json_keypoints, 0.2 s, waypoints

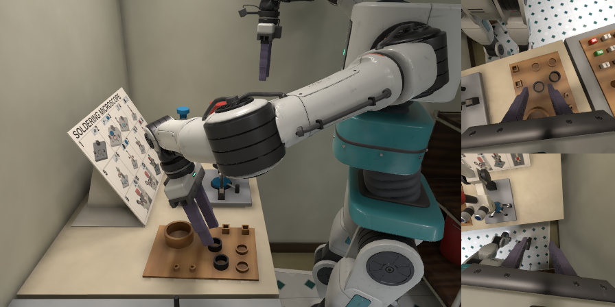R 389 -259 318, 0 1 -100, 8 -100 -1, 58. L 379 266 52, -37 -6 -93, -18 98 0, 51. Base. Camera 164 805 535, 27 -86 -43, -95 -32 3
{"right": {"points": [389.6, -260.2, 438.1, 386.4, -220.8, 318.3, 392.5, -298.1, 317.9]}, "left": {"points": [424.1, 274.2, 162.8, 372.9, 301.6, 51.9, 385.8, 231.4, 51.5]}, "base": [0.0, 0.0, 0.000]}

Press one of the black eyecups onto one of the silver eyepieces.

{"right": {"points": [388.9, -260.2, 439.3, 386.1, -220.8, 319.5, 391.8, -298.1, 319.0]}, "left": {"points": [422.7, 273.3, 164.2, 372.3, 301.1, 53.0, 385.3, 230.9, 52.6]}, "base": [0.4, 0.0, 0.000]}
